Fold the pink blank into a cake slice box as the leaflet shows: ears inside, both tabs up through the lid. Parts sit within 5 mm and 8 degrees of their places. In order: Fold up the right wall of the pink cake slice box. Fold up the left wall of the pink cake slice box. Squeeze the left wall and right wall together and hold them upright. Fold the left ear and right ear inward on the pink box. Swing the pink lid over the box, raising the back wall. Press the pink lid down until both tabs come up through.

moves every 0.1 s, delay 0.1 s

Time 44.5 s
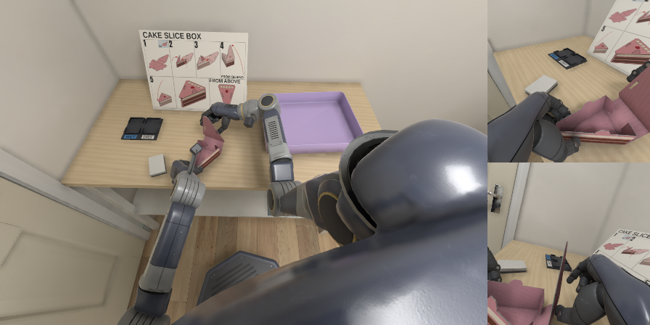C558 R471639373441579485423450541025t516519624i515575625m506543574r491541566l479539559e532626298 L461651337531579554592491461027t516472624i520428626m504431625r487434621l473433609e452632226

hold
hold
Li500501499
R499499497 Lt499502500i500506499m500501500r500498500l500498500
R499498495500502500500 Li500507499
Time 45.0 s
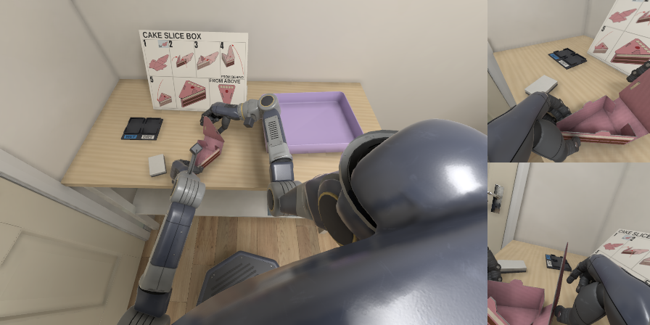C558 R471639372441579485423450541026t515518624i515575625m506543574r491541566l479539559e532626298 L461651337531579554592491461027t516472624i521428625m504431625r487434621l473432609e452632226

R499497494 Lt499498500i500501500r500502500l500501500
R499497494t500501500 Lt501491499i500499500
R498498495 Lr500502500
R497498495500499500500 Li500502500m500502500r500501500l500502500
R497498494 Lt500498499i500504499r500502500
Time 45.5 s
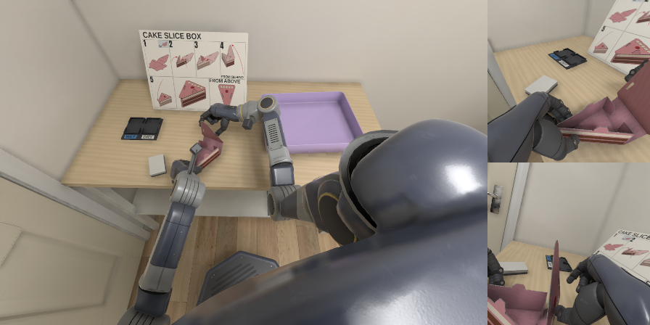C558 R470638370441579486424450542026t515519624i515575625m506543574r491541566l479539559e532627295 L461651337531579554592491461021t516467624i521430625m504432625r487435621l473433609e452632226

R498498493500499500500 Li500504499m500503499l500502500
R498498493 Lt500497499i500504499
R497498493500498500500 Lt500495499
R496498492 L500500499t501494499
R496499492500498500500 Li500503500
